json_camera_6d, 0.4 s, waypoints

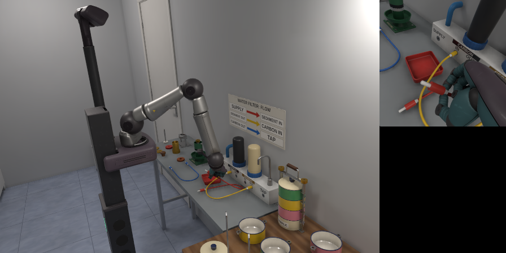R 122 279 1599, -27 80 53, 59 -30 75, 0, tips 18 40 103, 19 52 106, 6 43 65, -10 40 59, -21 40 53. Base. Camera 1701, -9 -94 -32
{"arm": {"position": [0.122, 0.279, 1.599], "rotation": [-0.764, -0.516, 0.388, 0.586, -0.303, 0.751], "gripper": 0.000, "thumb": [0.018, 0.040, 0.103], "index": [0.019, 0.052, 0.106], "middle": [0.006, 0.043, 0.065], "ring": [-0.010, 0.040, 0.059], "little": [-0.021, 0.040, 0.053]}, "base": [0.000, 0.000, 0.000]}

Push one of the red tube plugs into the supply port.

{"arm": {"position": [0.113, 0.151, 1.566], "rotation": [-0.309, -0.644, 0.700, 0.950, -0.170, 0.264], "gripper": 0.000, "thumb": [0.022, 0.065, 0.088], "index": [0.025, 0.028, 0.088], "middle": [0.006, 0.044, 0.063], "ring": [-0.010, 0.041, 0.056], "little": [-0.022, 0.041, 0.051]}, "base": [0.000, 0.000, 0.000]}
